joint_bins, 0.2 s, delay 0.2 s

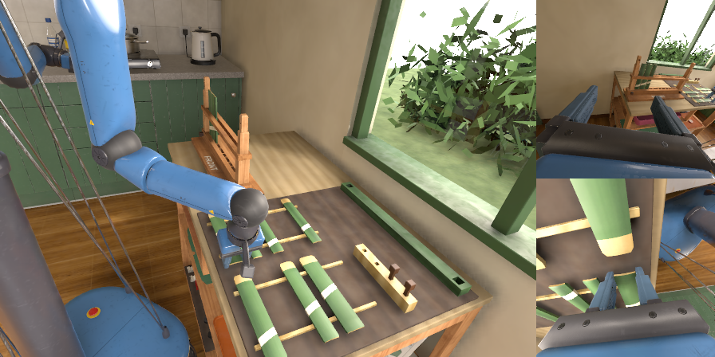R joints 86 -9 98 14 -103 -135, 147 -453 25, 22 26 -94, -77 64 0, 36. L joints 50 25 71 83 -107 94, 527 418 294, 54 -83 -14, -84 -55 0, 94. Torso joints 779. Base. Camera -319 -737 589, 78 35 -52, 45 -89 7

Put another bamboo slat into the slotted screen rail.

128 128 132 128 125 129 71 128 128 128 128 128 128 255 128 128 128 128
